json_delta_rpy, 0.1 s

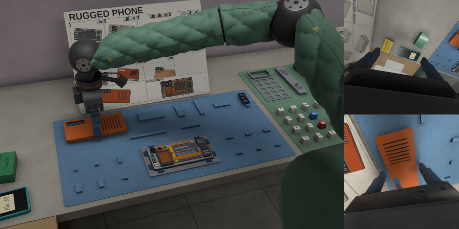R 849 51 798, 0 0 -100, -99 17 0, 90. L 783 424 998, 0 0 -100, 0 -100 0, 110. Camera 34 266 1506, 67 -38 -64, -47 -88 4

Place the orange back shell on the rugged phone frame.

{"right": {"position": {"x": -0.9, "y": 0.3, "z": -4.7}}, "left": {"position": {"x": 0.0, "y": -0.1, "z": 0.0}}}
